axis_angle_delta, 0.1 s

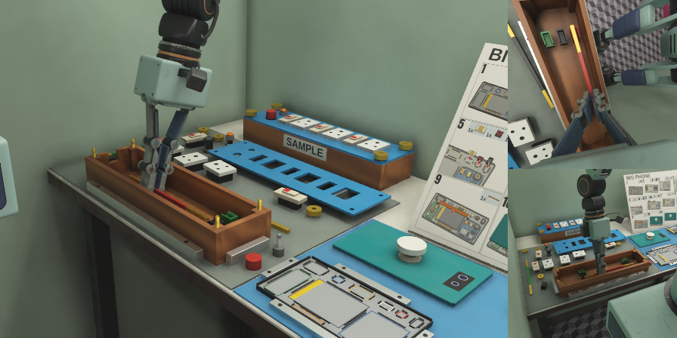R 356 54 856, -29 -1 -96, -96 0 29, 6. Base. Camera -69 -619 1200, 64 67 -38, 73 -68 2

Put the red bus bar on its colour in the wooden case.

position: -0.1 0.0 0.0; rotation: -0.99 0.06 0.10 0.1; gripper: 0.0
base: 0.0 0.0 0.0
